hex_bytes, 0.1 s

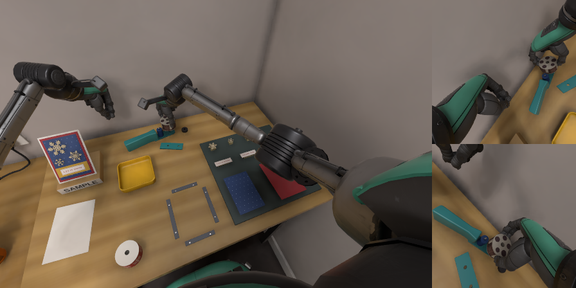R -171 488 529, -1 100 1, -59 -1 81, 46, tips 15 16 124, 24 77 125, 6 77 125, -10 41 57, -22 42 51. L -338 407 457, 1 100 -1, -2 -1 -100, 0, tips 15 -43 124, 24 -51 126, 6 -53 125, -10 -41 60, -21 -40 54. Base. Camera 557, 2 76 64, 100 -3 0

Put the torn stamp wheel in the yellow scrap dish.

8047F378D800800800AC2800800800800800800800800800800800800800800800800800800800800800FFF800800800800800800800800800800800800800800800800800800
